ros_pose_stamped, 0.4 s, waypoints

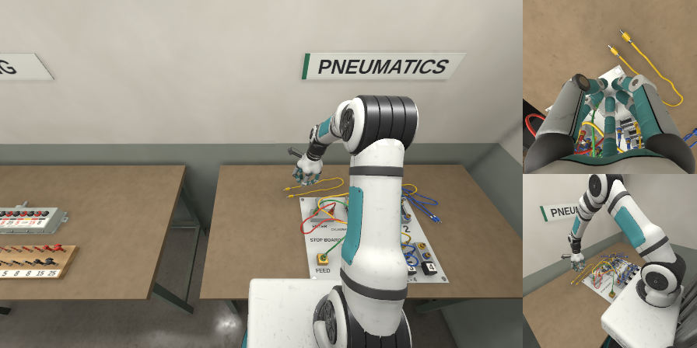R 617 -1 169, -3 12 -99, 5 -99 -12, 21, tips 0 -19 147, 17 -6 146, 11 15 146, -10 15 147, -17 -6 147. Base. Camera 21 187 933, 64 0 -77, 0 -100 0
pose: {position: {x: 0.6171, y: -0.0006, z: 0.1695}, orientation: {x: -0.998, y: -0.024, z: 0.015, w: 0.058}}
gripper: {position: 0.0207}
thumb: {thumb_x: 0.0000, thumb_y: -0.0186, thumb_z: 0.1469}
index: {index_x: 0.0174, index_y: -0.0056, index_z: 0.1463}
middle: {middle_x: 0.0108, middle_y: 0.0146, middle_z: 0.1464}
ring: {ring_x: -0.0104, ring_y: 0.0150, ring_z: 0.1467}
little: {little_x: -0.0173, little_y: -0.0057, little_z: 0.1467}
base: {forward: 0.0000, left: 0.0000, turn_left: 0.000}

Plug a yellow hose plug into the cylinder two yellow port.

pose: {position: {x: 0.6269, y: 0.0054, z: 0.0936}, orientation: {x: -0.987, y: -0.153, z: 0.008, w: 0.058}}
gripper: {position: 0.0331}
thumb: {thumb_x: 0.0000, thumb_y: -0.0246, thumb_z: 0.1469}
index: {index_x: 0.0234, index_y: -0.0076, index_z: 0.1463}
middle: {middle_x: 0.0148, middle_y: 0.0196, middle_z: 0.1464}
ring: {ring_x: -0.0144, ring_y: 0.0201, ring_z: 0.1467}
little: {little_x: -0.0233, little_y: -0.0077, little_z: 0.1467}
base: {forward: 0.0000, left: -0.0001, turn_left: 0.000}
